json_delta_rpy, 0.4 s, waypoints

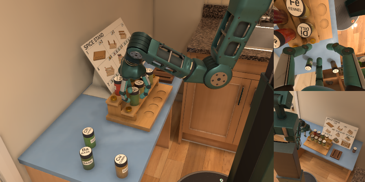R 424 -53 161, 0 -1 -100, -41 91 -1, 49, tips 0 -33 152, 28 16 153, -28 16 152. Base. Camera 382 666 680, 3 -82 -57, -100 -2 -3

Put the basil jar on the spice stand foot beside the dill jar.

{"arm": {"position": {"x": 94.5, "y": 134.8, "z": -26.4}, "rotation": {"roll": 0.7, "pitch": 0.2, "yaw": 15.3}, "grip": 0.32, "thumb": {"thumb_x": 0.0, "thumb_y": -0.1, "thumb_z": 0.0}, "index": {"index_x": 0.0, "index_y": 0.3, "index_z": -0.1}, "middle": {"middle_x": 0.0, "middle_y": 0.3, "middle_z": -0.1}}}
